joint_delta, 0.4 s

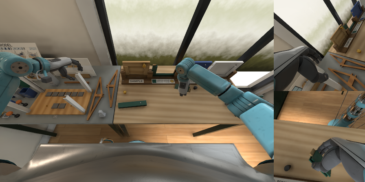R joints 52 37 -58 88 47 -105 -108, 478 -337 119, 45 -56 -70, -71 25 -66, 32, tips 15 23 124, 23 69 125, 6 70 125. L joints 16 57 -2 116 62 -64 3, 482 340 262, 19 -8 -98, -91 37 -21, 48, tips 15 -15 124, 24 -79 125, 6 -78 125. Torso joints 388. Base. Head 0 56. Camera 114 0 632, 56 0 -83, 0 -100 0

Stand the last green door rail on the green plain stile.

R599421304424305498321485t501516497i499492498m500492498 L499500501500501501499499t500500500i500499500m500500500
